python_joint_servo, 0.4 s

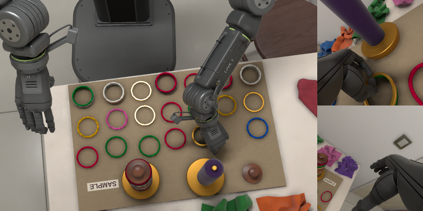R joints 132 28 -115 96 -88 67 -113, 563 -80 469, 0 0 -100, 100 0 0, 81, tips 13 -10 103, 18 89 104, 3 90 105, -11 90 102, -24 88 86. L joints 34 37 -55 80 12 -64 75, 568 280 14, 0 1 -100, -87 -50 0, 0, tips 15 -30 91, 16 -45 92, 5 -37 54, -8 -34 49, -18 -34 45. Torso joints 798. Camera 802 122 1370, -25 1 -97, 2 100 1
right.servo_j([2.301, 0.484, -2.007, 1.681, -1.538, 1.170, -1.968])
right.gripper.move(0.081)
right.move_thumb(0.013, -0.010, 0.103)
right.move_index(0.018, 0.089, 0.104)
right.move_middle(0.003, 0.090, 0.105)
right.move_ring(-0.011, 0.090, 0.102)
right.move_little(-0.024, 0.088, 0.086)
left.servo_j([0.588, 0.649, -0.962, 1.388, 0.217, -1.116, 1.317])
left.gripper.move(0.000)
left.move_thumb(0.015, -0.030, 0.091)
left.move_index(0.016, -0.045, 0.092)
left.move_middle(0.005, -0.037, 0.054)
left.move_ring(-0.008, -0.034, 0.049)
left.move_little(-0.018, -0.034, 0.045)
torso.move(0.798)

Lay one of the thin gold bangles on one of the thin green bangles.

left.servo_j([0.586, 0.689, -0.952, 1.451, 0.239, -1.146, 1.312])
left.gripper.move(0.009)
left.move_thumb(0.015, -0.022, 0.091)
left.move_index(0.015, -0.055, 0.092)
left.move_middle(0.005, -0.037, 0.056)
left.move_ring(-0.008, -0.034, 0.051)
left.move_little(-0.018, -0.033, 0.045)
